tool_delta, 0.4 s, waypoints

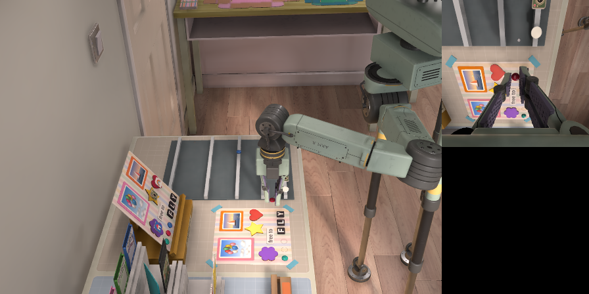R 86 969 1070, 0 100 1, 100 0 -6, 14. Base. Camera 1031, -3 60 80, 100 6 0

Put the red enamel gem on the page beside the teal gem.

R401520505500500500497 B500500500
